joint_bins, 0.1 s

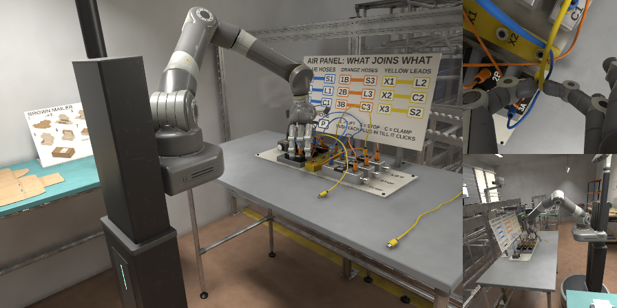R joints -44 51 -58 103 -115 -61 -41, 617 -7 101, 4 -9 -100, -92 -40 0, 6, tips 0 -16 159, 30 95 177, 0 13 161, -30 95 176. Torso joints 809. Base. Camera -375 -801 521, 58 75 -32, 77 -63 -8

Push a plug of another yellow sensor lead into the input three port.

129 129 129 128 129 130 127 0 128 128 128 128 128 128 128 128 128 128 128 128 128 128 128 128
